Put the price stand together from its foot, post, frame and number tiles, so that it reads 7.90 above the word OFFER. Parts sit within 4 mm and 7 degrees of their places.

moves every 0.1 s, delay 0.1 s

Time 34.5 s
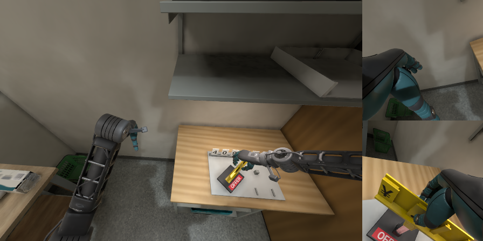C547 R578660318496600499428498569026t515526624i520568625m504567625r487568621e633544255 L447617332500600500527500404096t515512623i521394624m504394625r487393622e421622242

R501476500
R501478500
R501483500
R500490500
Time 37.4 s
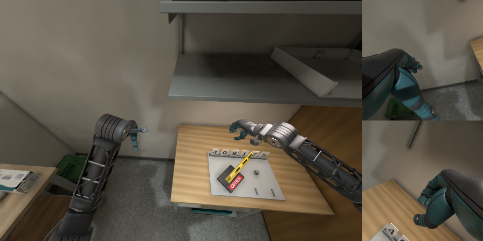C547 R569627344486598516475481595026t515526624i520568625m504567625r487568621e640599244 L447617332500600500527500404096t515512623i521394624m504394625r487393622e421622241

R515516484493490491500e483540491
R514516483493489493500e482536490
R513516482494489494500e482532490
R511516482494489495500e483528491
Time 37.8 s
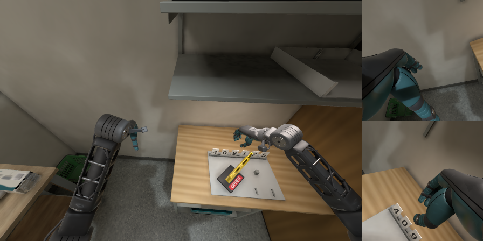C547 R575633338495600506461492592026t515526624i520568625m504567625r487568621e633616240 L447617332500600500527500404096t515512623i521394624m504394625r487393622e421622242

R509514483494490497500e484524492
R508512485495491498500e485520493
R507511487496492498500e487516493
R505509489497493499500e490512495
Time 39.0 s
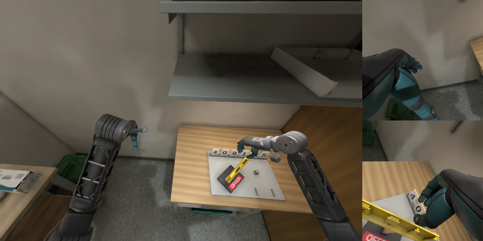C547 R581642326501600495441505581026t515526624i520568625m504567625r487568621e622631234 L447617332500600500527500404096t515512623i521394624m504394625r487393622e421622241

R501515518497508498500t500504500i501496500m500496500r500497500
R502523525496512497500t500505499i500497499m500498499
R505531530495516496500t500500501i500499501m500498501
R507537532494518496500t500505499i500497499m500499499
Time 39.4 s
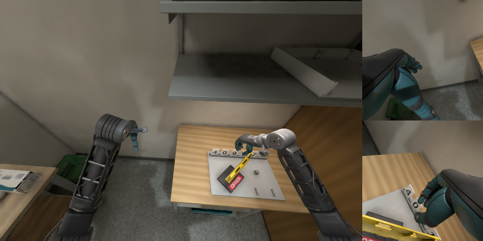C547 R582650335503599489453511588018t515531624i521563625m504564625r487564621e621631239 L447617332500600500528500404096t515512623i521394624m504394625r487393622e421622241

R511540532493518497500t500498500i500501500m500501500
R513541531493518497500t500499500i500501500m499500500
R515541530493519497500m500500501
R515540529493519497500t500499501
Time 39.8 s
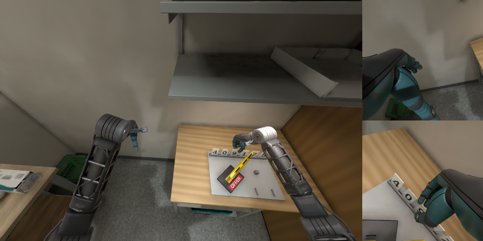C547 R587667348503597477479523595018t515531624i521564625m504564625r487564621e614632249 L447617332500600500528500404096t515512623i521394624m504394625r487393622e421622241

R514535527494517498500
R511530524495514498500
R508522518497511499500
R504514512498507499500
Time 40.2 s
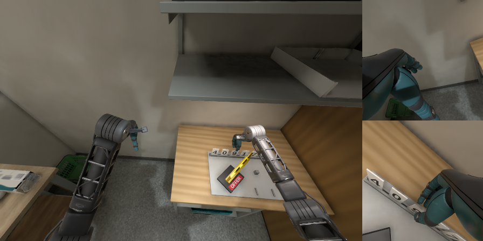C547 R592679357500595469500531595019t515530625i521564625m504564626r487564621e605631260 L447617332500600500528500404096t515512623i521394624m504394625r487393622e421622241

R502507505
R500503502500501500500
R500501500
hold
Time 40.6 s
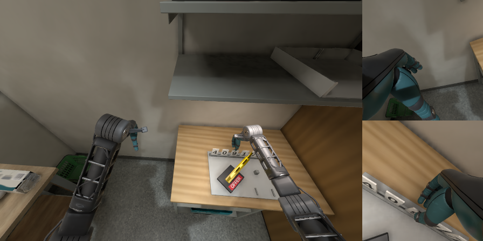C547 R593683360498594467506533594019t515530625i521564625m504564626r487564621e602630263 L447617332500600500527500404096t515512623i521394624m504394625r487393622e421622241

hold
R502504499
R503509499
R503516498
R503520499t500506500i500496500m500494500r500495500
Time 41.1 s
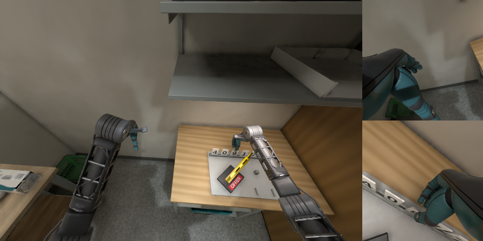C546 R594685360498594467506533594019t515530625i521564625m504564626r487564621e602630263 L447617332500600500527500404096t515512623i521394624m504394625r487393622e421622241

R502518499
R501512500t500506500i500495500m500494500r500495500
R500506500t500505500i500495500m500494500r500495500
Rt500505500i500495500m500494500r500495500
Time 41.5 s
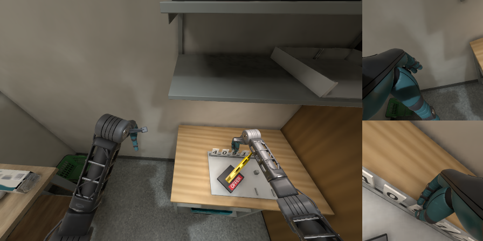C547 R595692360498594467506533594009t515535625i521560625m504558626r487559621e601631263 L447617332500600500527500404096t515512623i521394624m504394625r487393622e421622241

Rt500505500i500495500m500494500r500495500
Rt500501499i500495500m500499499r500495500
Ri500495500r500496500
Rt500509497i500498499m500496498r500494500
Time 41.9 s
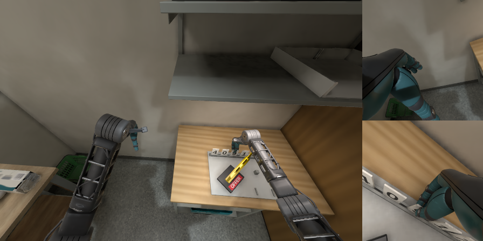C547 R595692360498594467506533594001t515538625i521555626m504554627r487553622e601631263 L447617332500600500527500404096t515512623i521394624m504394625r487393622e421622241

R500499500t501517495i500496497m500494498r500496500
R500495500t502522492i499493496m500493497r501497499
R500489500r501495498
R499478500500500500500t502520493
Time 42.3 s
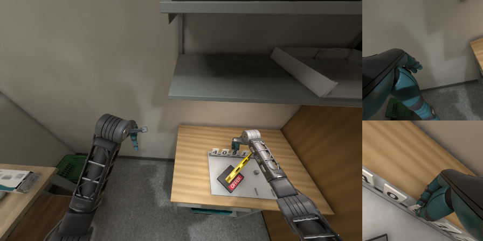C547 R595692360498594467506533594000t515539625i521553625m504553626r487551623e601631263 L447617332500600500527500404096t515512623i521394624m504394625r487393622e421622241

R498469499500499500500t502519493
R495461495502496501500
R490457490504492501500i500489495m501494497
R485455483506488502500
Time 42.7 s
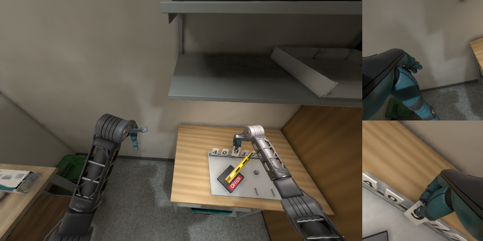C546 R594680359498595469503531595000t516541624i520555625m504552625r487548622e604630261 L447617332500600500527500404096t515512623i521394624m504394625r487393622e421622241

R482454478508484504500
R482453474509481505500
R483454472509479506500
R485454470509478507500
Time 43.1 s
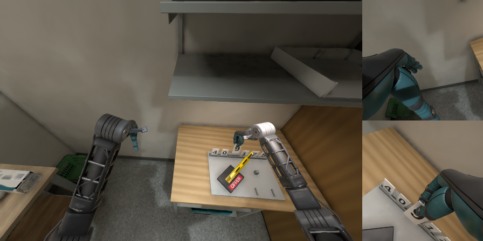C547 R587660351500598480481520596000t516541624i521555625m504552625r487548622e612631253 L447617332500600500527500404096t515512623i521394624m504394625r487393622e421622241

R488455468509478508500t500517493i499489496
R496459464509478509500e511503475
R502464462508478510500e507506474
R508472462506480510500
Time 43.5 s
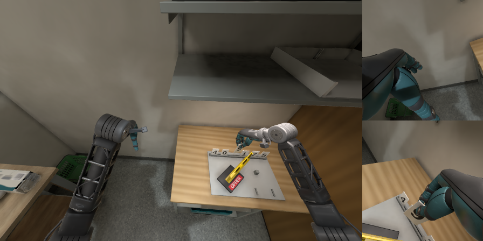C547 R582641337495600493450503587000t516541624i520556625m504552625r487548622e619631242 L447617332500600500527500404096t515512623i521394624m504394625r487393622e421622241

R512480466504483508500
R512488475503489506500
R509494484501494504500t499516494
R505498493500497502500
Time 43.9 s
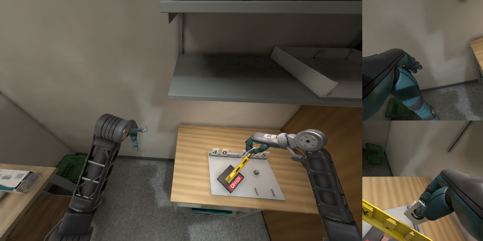C547 R585632323485599499431490572000t516541624i520556625m504552625r487548622e620633233 L447617332500600500527500404096t515512623i521394624m504394625r487393622e421622242

hold
R501500500
hold
R500500500500499500500
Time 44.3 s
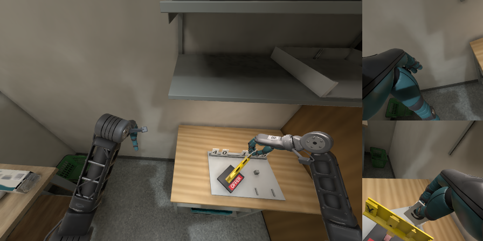C547 R586631321483599498429489570000t516541624i520555625m504552625r487548622e620633231 L447617332500600500527500404096t515512623i521394624m504394625r487393622e421622242

R500501500499497499500
R501502500498494498500
R501503500498493498500
R501503500498493499500
